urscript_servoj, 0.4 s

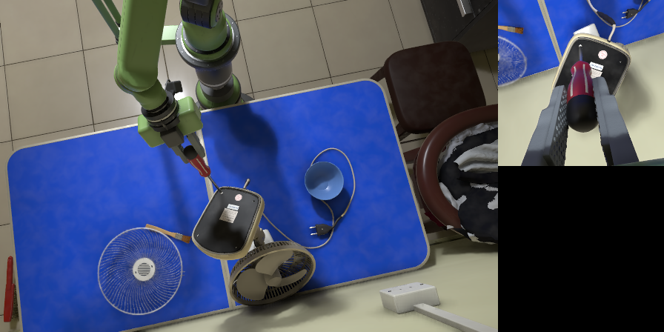R joints 19 -1 124 -129 -51 136, 348 -18 382, 42 29 -86, -27 94 19, 24. Camera 525 87 1193, -19 1 -98, 4 100 0
servoj([0.3382, -0.0126, 2.1703, -2.2594, -0.8834, 2.3769])
rq_move(196)

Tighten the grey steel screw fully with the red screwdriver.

servoj([0.3370, -0.0172, 2.1644, -2.2688, -0.8914, 2.2817])
rq_move(255)
